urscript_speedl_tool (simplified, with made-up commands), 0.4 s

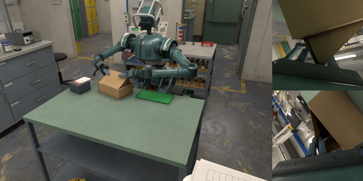R -223 584 1427, 55 17 -82, 26 90 36, 9. L -114 581 1377, -83 27 48, -55 -50 -67, 51. Base. Camera 706, -1 45 89, 100 3 0

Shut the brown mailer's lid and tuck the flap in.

right: speedl(in_tool([0.000, 0.004, 0.000, 0.01, 0.00, -0.03]), a=5)
right: rq_move(207)
left: speedl(in_tool([0.001, -0.004, 0.002, -0.02, 0.00, 0.04]), a=5)
left: rq_move(138)
set_base([0.000, 0.000, 0.000])
